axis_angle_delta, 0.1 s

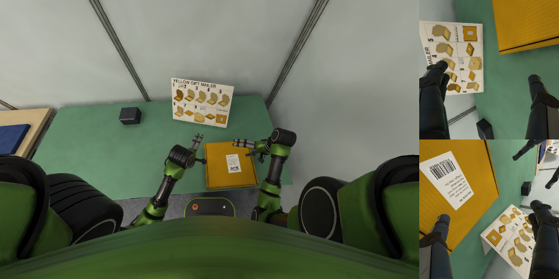R 411 -180 185, 20 76 -62, 16 60 79, 126, tips 0 -75 146, 12 74 147, -12 74 147. L 414 68 191, 74 -25 -63, -60 20 -78, 126, tips 0 75 146, 12 -74 147, -12 -74 147. Base. Head 0 62. Camera 96 0 893, 47 0 -88, 0 -100 0

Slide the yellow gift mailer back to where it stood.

right position: 0.0 0.0 0.0; thumb: 0.0 0.0 0.0; index: 0.0 0.0 0.0; middle: 0.0 0.0 0.0
left position: 0.5 -4.2 -0.9; rotation: 0.00 1.00 0.03 0.5; thumb: 0.0 0.1 -0.1; index: 0.0 0.0 0.0; middle: 0.0 0.0 0.0
base: 0.0 0.0 0.0
